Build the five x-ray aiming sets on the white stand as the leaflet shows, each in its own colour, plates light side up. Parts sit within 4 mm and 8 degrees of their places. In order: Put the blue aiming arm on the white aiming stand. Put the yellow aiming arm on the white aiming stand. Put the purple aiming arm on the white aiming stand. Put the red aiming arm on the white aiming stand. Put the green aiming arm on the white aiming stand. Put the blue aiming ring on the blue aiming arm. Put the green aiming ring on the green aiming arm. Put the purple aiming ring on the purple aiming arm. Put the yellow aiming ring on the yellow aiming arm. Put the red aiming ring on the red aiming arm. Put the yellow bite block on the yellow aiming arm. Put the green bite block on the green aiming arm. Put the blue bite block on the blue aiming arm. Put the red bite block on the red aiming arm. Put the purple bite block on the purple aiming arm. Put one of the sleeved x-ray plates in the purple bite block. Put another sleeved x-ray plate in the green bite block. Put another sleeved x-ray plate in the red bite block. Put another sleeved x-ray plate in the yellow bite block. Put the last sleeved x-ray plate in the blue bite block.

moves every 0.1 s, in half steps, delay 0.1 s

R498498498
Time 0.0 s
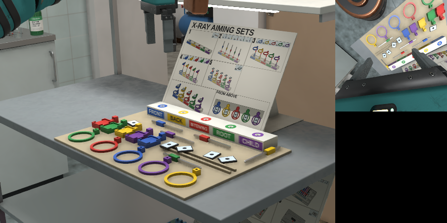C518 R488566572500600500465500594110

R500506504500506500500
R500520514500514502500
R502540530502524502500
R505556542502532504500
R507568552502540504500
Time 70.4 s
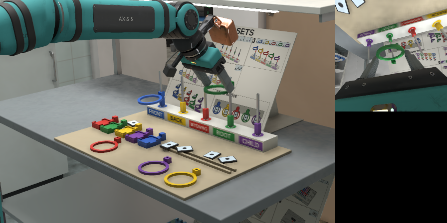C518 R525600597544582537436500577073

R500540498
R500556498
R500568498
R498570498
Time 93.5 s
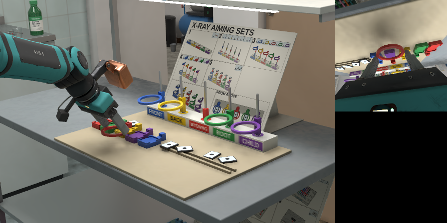C518 R461621599542582539431500573073

R629426538500504498500
R631428538500504498500
R629430538500504498500
R627432536500504498500
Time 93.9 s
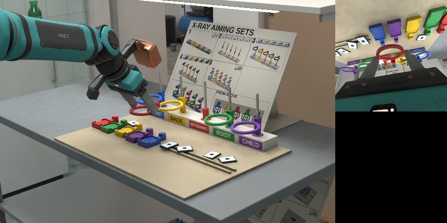C518 R483609606542582538433500574073

R621436534
R611444530
R592452525502502500500
R570462519
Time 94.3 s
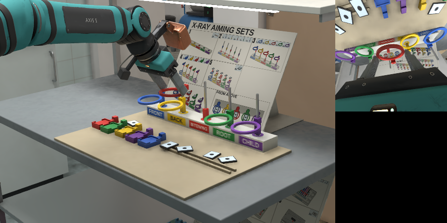C518 R500601611543582538434500575073

R544476509
R522484504
hold
hold
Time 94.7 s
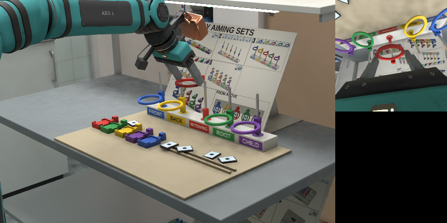C518 R507597613543582538434500575073

hold
hold
R506500504
R510500510
R512502512500502500500
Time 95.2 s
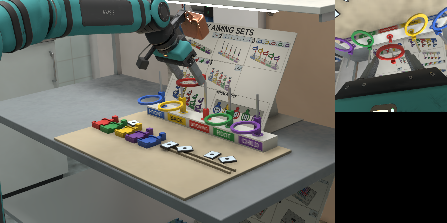C518 R508597613543582538434500575073

R510502508
R504502502
R502506498
R500512498
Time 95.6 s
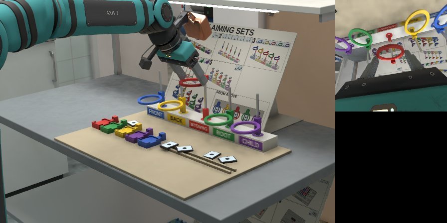C518 R509598615543582538435500576073

R500518498
R498528498
R498538498
R498554498
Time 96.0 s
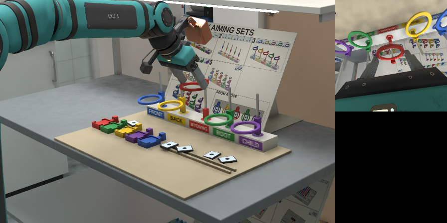C518 R509603615543582538435500576073

R498568496
R500570498
R498564496
R500550498
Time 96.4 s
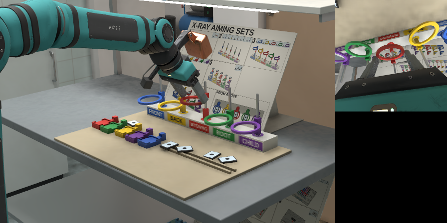C518 R509614615543582537435500576073

R498538496
R498522498
hold
hold
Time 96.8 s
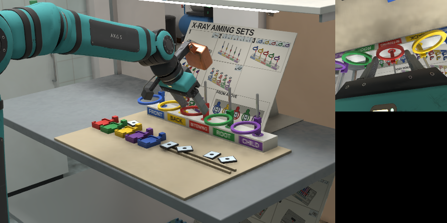C518 R509618615544582538435500576073

hold
R500498498498500500510
hold
hold
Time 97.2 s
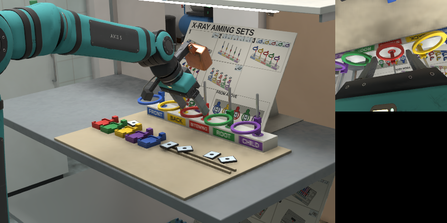C518 R509619615544582537435500576083

hold
R498496496
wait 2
R482490480500500502500
R461486467498500502497
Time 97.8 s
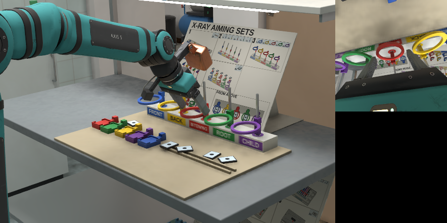C518 R509618614543582537435500576083

R431486459498500504500
R407492467496500504486
R388506484494500506500
R374518500494498508486
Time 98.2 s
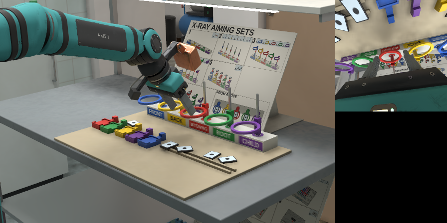C518 R494618609541584535435500576055

R364526512494498508500
R362532520494498508493
R364534526494500508500
R374534526494500508500
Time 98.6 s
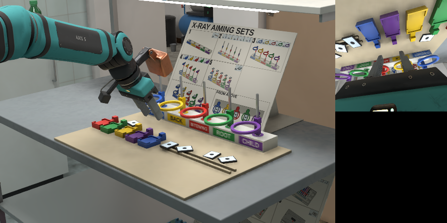C518 R473623613538587532435500576045

R394528524
R416522519
R446514513498498504500
hold
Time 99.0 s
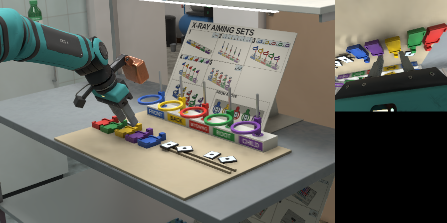C518 R461627616536588531434500575045

hold
hold
hold
R498512498
R498526498
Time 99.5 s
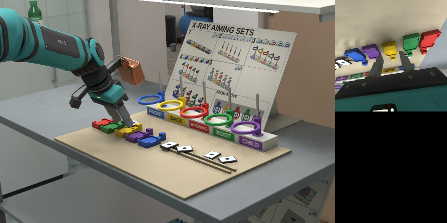C518 R460627617535588531434500575045

R500538498
R500538498
R500526498
hold
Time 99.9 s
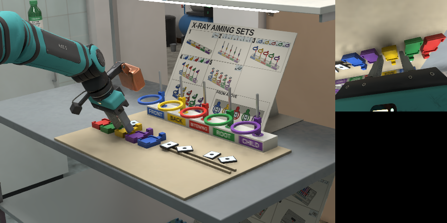C518 R460633617535588531434500575045

hold
R498498498500500500484
hold
hold
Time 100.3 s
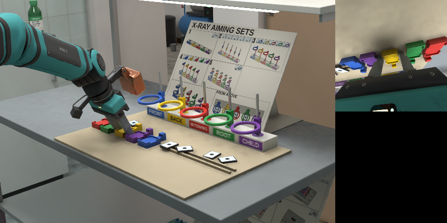C518 R460634617535589531434500575038

hold
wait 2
R500484498
R502468500
R510444514502500498500
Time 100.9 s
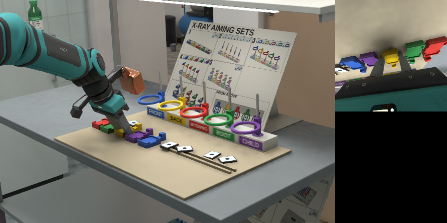C518 R460632617535589531434500575038

R522424528
R545408539
R565400541502500498500
R585398537
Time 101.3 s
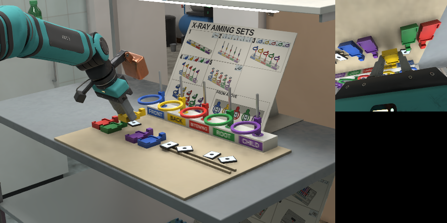C518 R466620622535588531434500575038

R595398530504502498500
R598404524
R594410520502502496500
R580424515502500496500
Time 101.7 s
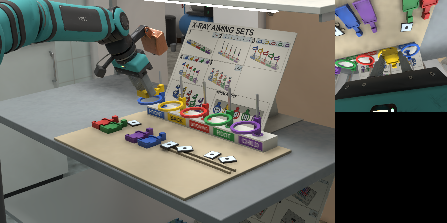C518 R482604627536587532434500575038

R564442511
R540462505
hold
hold
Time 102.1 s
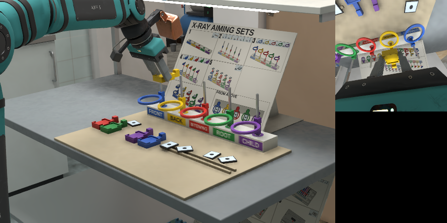C518 R489598628537587533434500575038

hold
hold
R506498506
R512498512
R514500514
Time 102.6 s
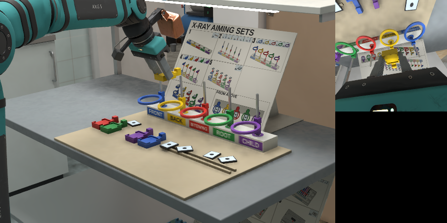C518 R490598629537587533434500575038

R510500510
R504502502
R500504500
R500512498500500500500
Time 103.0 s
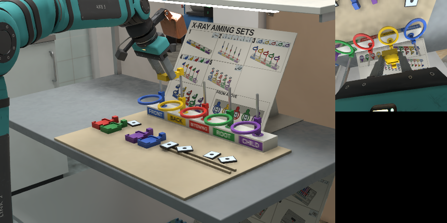C518 R491599630537587533434500575038

R500516498
R502520496
R500520496
R500516496
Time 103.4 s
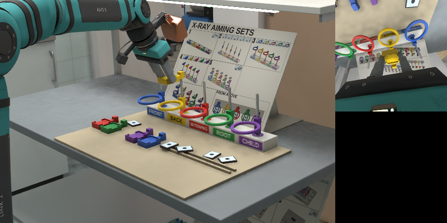C518 R492602631537587533434500575038

hold
hold
R500498498498500502500
hold
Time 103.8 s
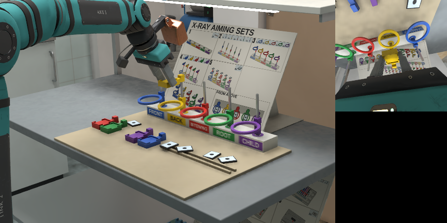C518 R492603630537587533434500575038

R500498498
R498498496500500500500
R498498496
R498498496500500500510
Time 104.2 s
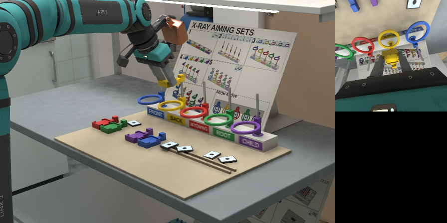C518 R492603630537587532434500575038

hold
hold
hold
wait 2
R478500478498500504500
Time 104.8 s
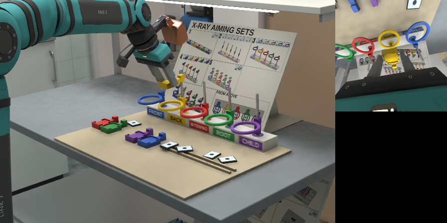C518 R492603630537587532434500575048

R457502461494500506500
R441512445492502508500
R435522445492502510490
R429540467492502510500
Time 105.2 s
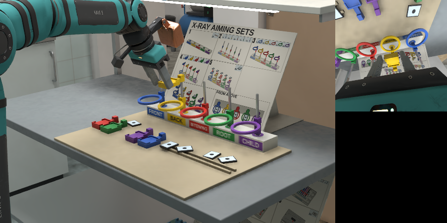C518 R486604625534589529435500576047

R422552491492500510491
R414562519492500510500
R411568535492500510496
R413568547494500508500
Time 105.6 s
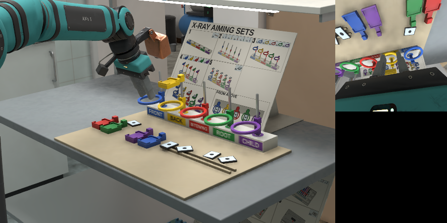C518 R474613624530592526435500576025

R417562549496500506500
R429552545496498504500
R443542537
R464524523
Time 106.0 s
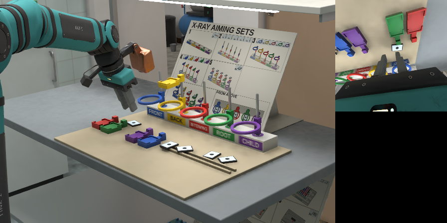C518 R460624633527594523435500576025

R480512510
hold
hold
hold
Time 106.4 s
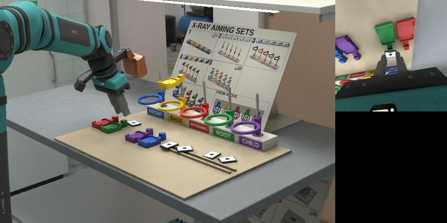C518 R458626634526594523434500576025

R500512498
R498526498
R498538498
R498536498
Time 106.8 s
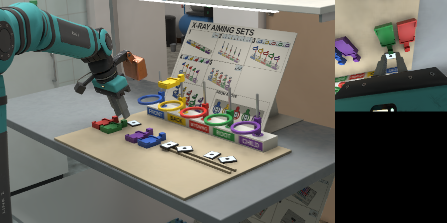C518 R458629634526594522434500575025

R500524498
hold
hold
R498498498500500500482
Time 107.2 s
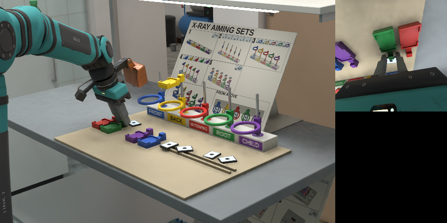C518 R458632634526594523434500575025

R498498498
hold
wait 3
R500484498
R500472494
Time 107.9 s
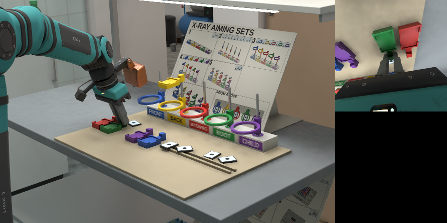C518 R458632634526594522434500575013

R506468480
R511476462
R517494450
R517510446
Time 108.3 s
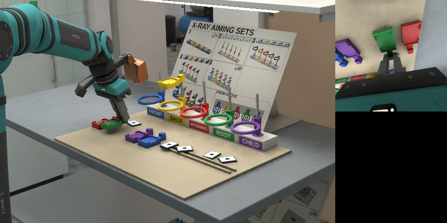C518 R460629629526594523434500575013

R511518460
R506520474
hold
hold
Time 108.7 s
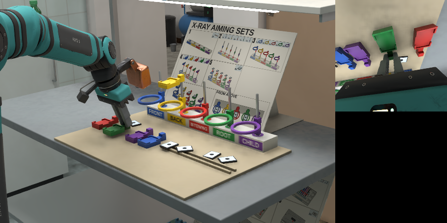C518 R461632625526594522434500575013

R500500498
hold
hold
R500498498500500500512
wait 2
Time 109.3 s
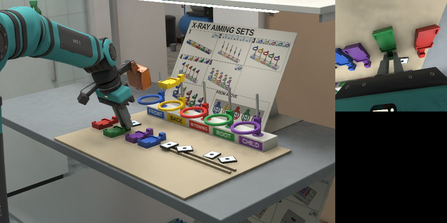C518 R461632626526594522434500575025

hold
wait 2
R490478490504500496500
R480460482508500492520
R467452469512500488500
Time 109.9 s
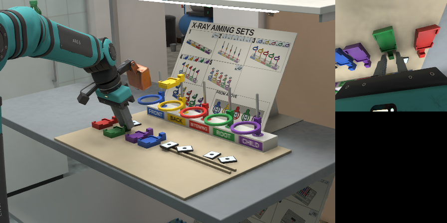C518 R460631625527593523434500575025

R457460461514500486525
R455480459512500488500
R457496463510500490500
R470504474506500494500
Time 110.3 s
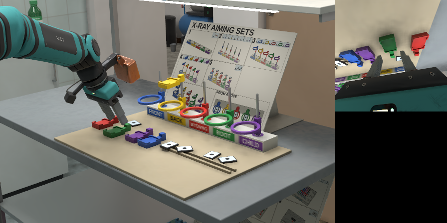C518 R453626618534589530434500576050

R484504484504500496500
hold
R498498496
hold
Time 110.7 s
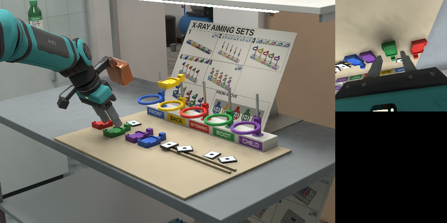C518 R452627617535588531434500576050

hold
R498512498500498500500
R500526498
R500538498
R500536498
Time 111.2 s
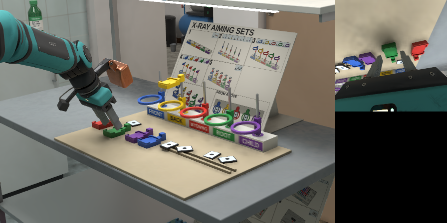C518 R452630618535588531434500575050

R498526496
hold
hold
R500498498500500500479
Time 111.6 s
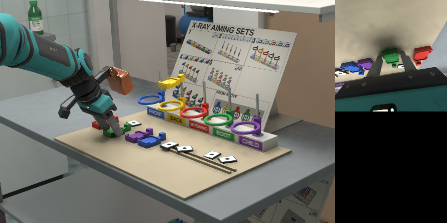C518 R452634617535588531434500575050

R500498498
hold
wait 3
R500484498
R502470498
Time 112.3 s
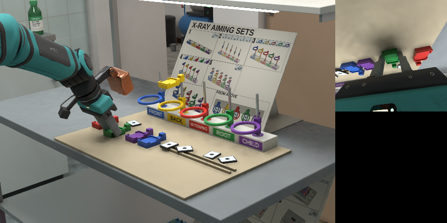C518 R452634617535588531434500575038

R522454490
R546446481
R574442469
R595438462502500500500
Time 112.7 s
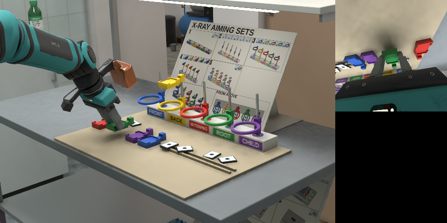C518 R457627615535589531434500575038

R611434458
R621434454502500498500
R627436452
R631436450502502496500
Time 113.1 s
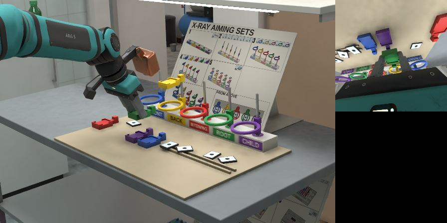C518 R478616608535588532434499575038

R633438450
R633438450502502494500
R631440452
R627442454
